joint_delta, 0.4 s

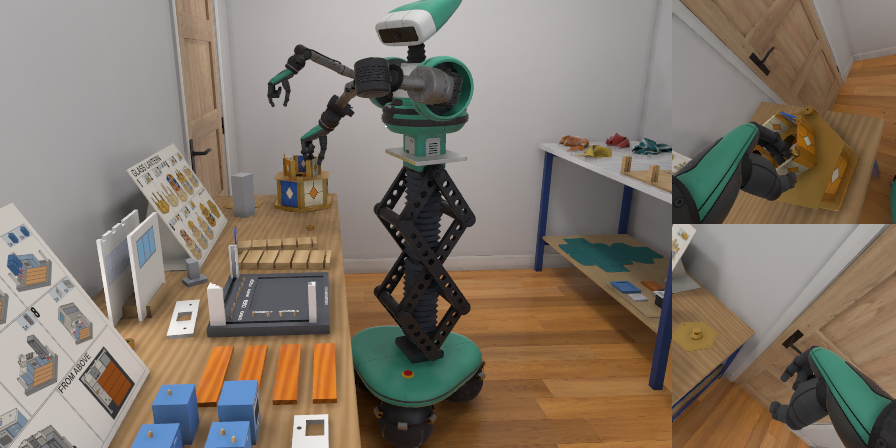R joints 105 100 -81 116 82 -77 25, 399 -451 340, 0 0 -100, 99 -15 0, 19, tips 15 24 124, 15 71 125, 6 43 74, -10 40 66, -22 39 59. L joints 102 26 -109 123 54 -51 63, 352 -80 166, 4 1 -100, -65 76 -2, 17, tips 15 -31 125, 24 -63 125, 6 -63 125, -10 -40 66, -22 -40 58. Torso joints 369. Base. Camera 822 1744 513, -27 -92 -30, -96 29 -2

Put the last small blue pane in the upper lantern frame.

R500500500500500500500499t500500500i500500500m500500500r500499501l500500500 L544516543509588480458501t500501500i500500500m501500500r500500500l501501502 B500500500
